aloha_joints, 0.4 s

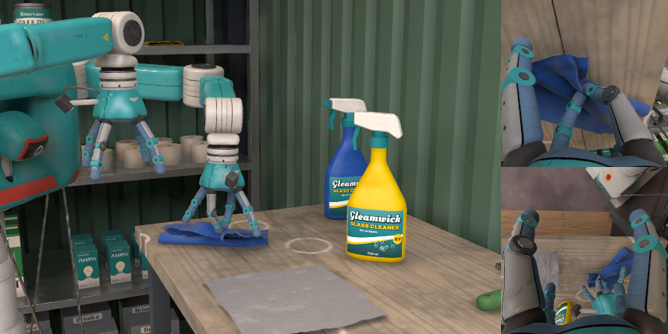R joints 94 38 -67 100 100 -97 -8, 413 -69 1075, 0 0 -100, 0 100 0, 126, tips 0 -73 123, 72 0 123, 0 72 123, -72 0 123. L joints 81 36 -77 82 -90 80 -37, 506 110 925, -1 -6 -100, -15 -99 6, 0, tips 0 7 124, 79 0 121, 0 -5 124, -83 0 119. Torso joints 461. Camera 996 -903 1278, -38 90 -21, 92 39 -1
[1.416, 0.633, -1.338, 1.431, -1.576, 1.404, -0.650, 0.00, 0.000, 0.007, 0.124, 0.079, 0.000, 0.121, 0.000, -0.005, 0.124, -0.083, 0.000, 0.119, 1.645, 0.663, -1.162, 1.743, 1.749, -1.685, -0.137, 1.00, 0.000, -0.073, 0.123, 0.072, 0.000, 0.123, 0.000, 0.072, 0.123, -0.072, 0.000, 0.123, 0.461]

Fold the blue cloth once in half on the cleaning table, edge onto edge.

[1.395, 0.698, -1.303, 1.487, -1.562, 1.367, -0.643, 0.00, 0.000, -0.019, 0.105, 0.078, 0.000, 0.121, 0.000, 0.030, 0.093, -0.082, 0.000, 0.119, 1.645, 0.662, -1.162, 1.743, 1.749, -1.685, -0.136, 1.00, 0.000, -0.073, 0.123, 0.072, 0.000, 0.123, 0.000, 0.072, 0.123, -0.072, 0.000, 0.123, 0.461]
